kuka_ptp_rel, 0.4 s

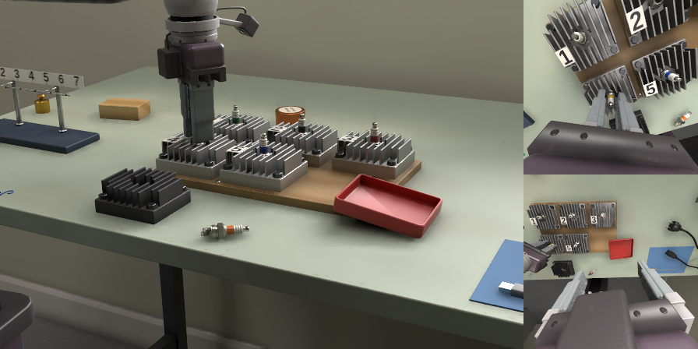R joints 10 14 37 102 0 27 -10, 395 -250 276, 0 0 -100, 0 -100 0, 94. L joints -29 60 34 66 1 20 164, 428 -13 65, -1 0 -100, -69 -73 1, 21. Torso joints 875. Camera -509 -449 379, 88 32 -35, 34 -94 -3

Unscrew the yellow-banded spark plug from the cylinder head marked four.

L: PTP_REL {A1 -0.22, A2 -0.08, A3 -0.08, A4 0.06, A5 -1.04, A6 0.17, A7 -38.76}
